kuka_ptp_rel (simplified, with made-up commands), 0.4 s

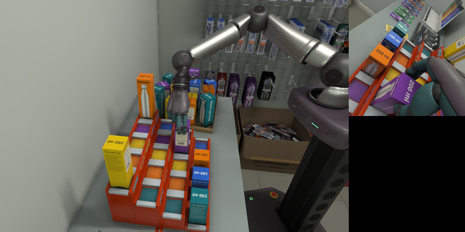R joints 59 73 69 83 -33 55 -70, 570 -66 182, -2 1 -100, 31 95 0, 47, tips 16 14 125, 24 77 126, 6 77 125, -10 43 56, -22 42 51. Torso joints 798. Base. Camera 731 596 721, -16 -80 -59, -98 18 1

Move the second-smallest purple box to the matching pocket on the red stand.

PTP_REL {A1 0.51, A2 -1.54, A3 1.02, A4 -0.16, A5 0.96, A6 1.39, A7 0.52}
GRIP(62.4)
SET_thumb({thumb_x -0.6, thumb_y -19.6, thumb_z 0.7})
SET_index({index_x 0.6, index_y 16.0, index_z 0.2})
SET_middle({middle_x 0.1, middle_y 14.5, middle_z 0.4})
SET_ring({ring_x 0.1, ring_y -1.1, ring_z 2.2})
